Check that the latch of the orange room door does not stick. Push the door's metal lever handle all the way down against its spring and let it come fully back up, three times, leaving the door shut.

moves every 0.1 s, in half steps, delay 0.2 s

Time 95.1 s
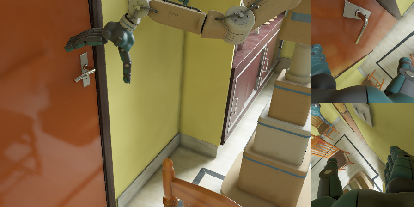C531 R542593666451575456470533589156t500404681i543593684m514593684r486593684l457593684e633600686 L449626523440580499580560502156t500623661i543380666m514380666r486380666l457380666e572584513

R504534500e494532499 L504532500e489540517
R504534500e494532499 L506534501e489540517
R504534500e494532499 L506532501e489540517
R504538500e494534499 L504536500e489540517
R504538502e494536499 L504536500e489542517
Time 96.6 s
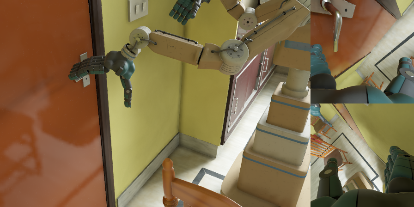C531 R541619667451575456470533589156t500404681i543593684m514593684r486593684l457593684e632627687 L449652524440580499580560502156t500623661i543380666m514380666r486380666l457380666e571611512

R504498500 L499514497
L496532496
L496540496
L497538496
L499542497
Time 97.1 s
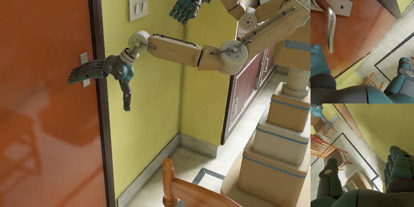C531 R542619666451575456470533589156t500404681i543593684m514593684r486593684l457593684e632627687 L448658523440580499580560502156t500623661i543380666m514380666r486380666l457380666e571612514

L500550500
L503552504
L504550509i500498499
L506544510
L507536513
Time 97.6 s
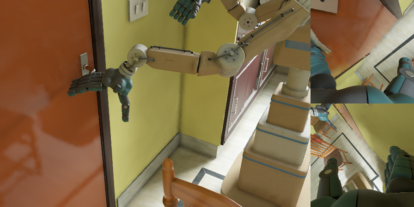C531 R542619667451575456470533589156t500404681i543593684m514593684r486593684l457593684e632627686 L446671523440580499580560502156t500623661i543380666m514380666r486380666l457380666e570617519

L508526511i500498499
L510520512
L507510508
hold
R502498501 L509506505
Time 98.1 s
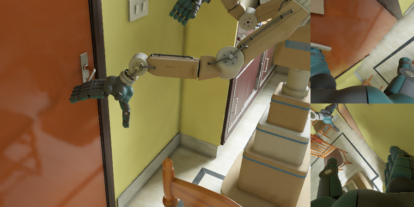C531 R542619666451575456469533589156t500404681i543593684m514593684r486593684l457593684e632627686 L446678525439579499579561504156t500623661i543378666m514378666r486378666l457378666e571621521

hold
hold
L503498499
L498490495
L493476492
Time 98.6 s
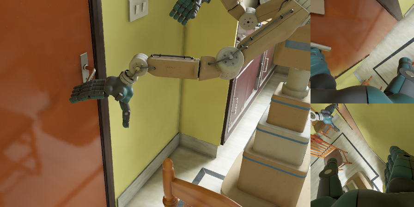C531 R542619666451575456470533589156t500404681i543593684m514593684r486593684l457593684e632627686 L446679525438579500579562504156t500623661i543378665m514378665r486378665l457378665e571621521

L490460488
R506496501 L491448491
L495448493
L499450497
L502454496
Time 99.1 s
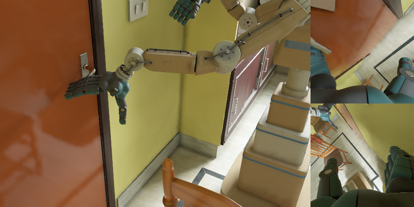C531 R542619666451575456470533589156t500404681i543593684m514593684r486593684l457593684e632627686 L443671523440580499580560503156t500623661i543379666m514379666r486379666l457379666e567616523

L504460500
L508462502
L518460505
L526460506
L530472504i500499500
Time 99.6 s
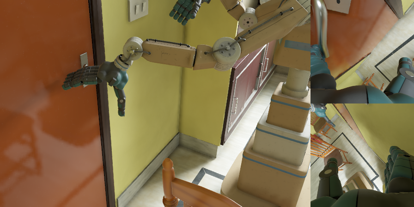C531 R541619667452575456470533589156t500404681i543593684m514593684r486593684l457593684e632627686 L443662522440580499580560502156t500623661i543379666m514379666r486379666l457379666e566612521

L525488499
L513512496i500499500
L503530495i500499500
L499542497i500499500
L502548501i500499500
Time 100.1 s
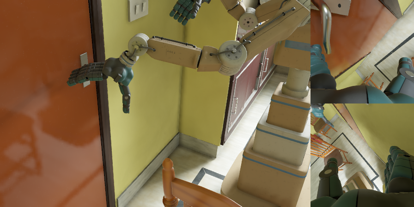C531 R542619666452575456469533589156t500404681i543593684m514593684r486593684l457593684e632627687 L447660522440580498580560502156t500623661i543379666m514379666r486379666l457379666e570613515

L505552503i500499500
L505550507i500499500
L506542510i500499500
L506536514i500499500
L507528513i500499500
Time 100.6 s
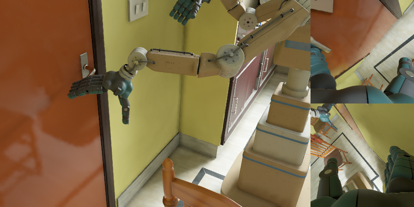C531 R542619666451575456470533589156t500404681i543593684m514593684r486593684l457593684e632627686 L446674523440580499580561502156t500623661i543379666m514379666r486379666l457379666e570618519

L507518513i500499500
L507508508i500499500
L508506506i500501500
R502498501 Li500501500
hold
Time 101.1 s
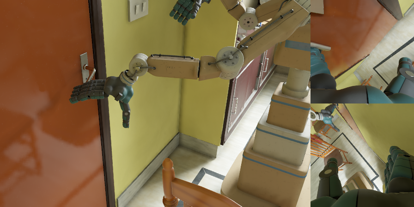C531 R542619666451575456469533589156t500404681i543593684m514593684r486593684l457593684e632627686 L446679525438579500579562504156t500623661i543378665m514378665r486378665l457378665e571621521

hold
L504498500
L497490496i500499500
L493476492
L489460490i500499499
L492448489
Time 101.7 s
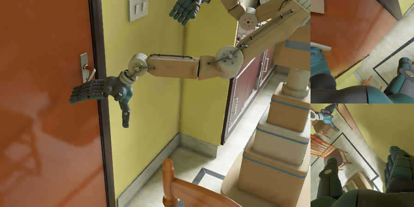C531 R542620666451575456470533589156t500404681i543593684m514593684r486593684l457593684e632627686 L446678524439579500579561504156t500623661i543379666m514379666r486379666l457379666e570620522

L496448491
L498448495i500498499
R504496502 L503454499
R504496502 L505458503
L507464504
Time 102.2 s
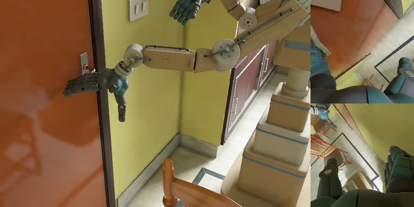C531 R542619666451575456470533589156t500404681i543593684m514593684r486593684l457593684e632627686 L442668522440580499580560502156t500623661i543379666m514380666r486380666l457380666e567614523

L516460504
L524460505
L528470503
L525488499i500499500
L515512496
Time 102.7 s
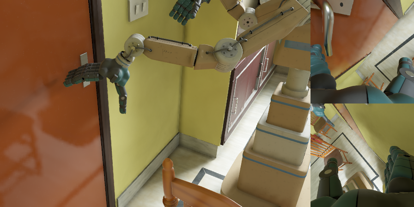C531 R541619667452575456469533589156t500404681i543593684m514593684r486593684l457593684e632627687 L444659523440580498580560502156t500623661i543379666m514379666r486379666l457379666e568612518

L505530494
L500544496
L500548500
L504550504
L504548509
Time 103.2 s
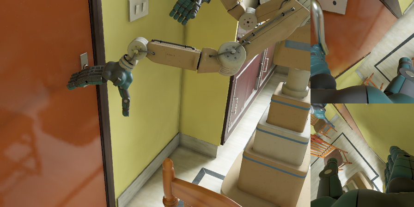C531 R541619667452575456470533589156t500404681i543593684m514593684r486593684l457593684e632627687 L446664522440580499580560502156t500623661i543379666m514379666r486379666l457379666e570615517

L506544510
L507538513
L510528512
L510520512
L507508508
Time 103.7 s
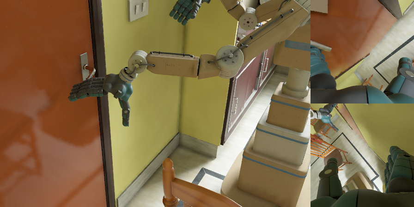C531 R542619666451575456470533589156t500404681i543593684m514593684r486593684l457593684e632627686 L446677524439579499579561502156t500623661i543379666m514379666r486379666l457379666e570620521

L508506506
R502498501
hold
hold
L504498502
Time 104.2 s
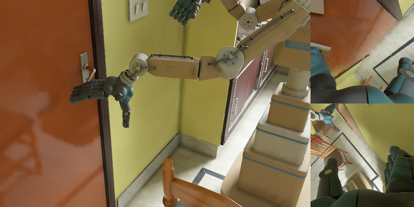C531 R542619666451575456470533589156t500404681i543593684m514593684r486593684l457593684e632627687 L446679525438579500579562504156t500623661i543378665m514378665r486378665l457378665e571621521

L497490496
L493476492
L490460488
L492448489
R506496501 L496446491
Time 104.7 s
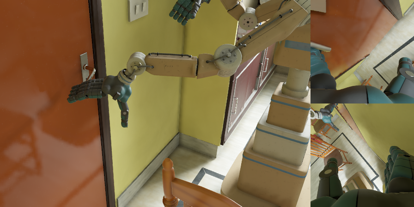C531 R541620667452575456470533589156t500404681i543593684m514593684r486593684l457593684e632627686 L444677524439580499579561503156t500623661i543378665m514378665r486378665l457378665e569619523

L497450496
L501456498
L504460502
L508460502
L518460505
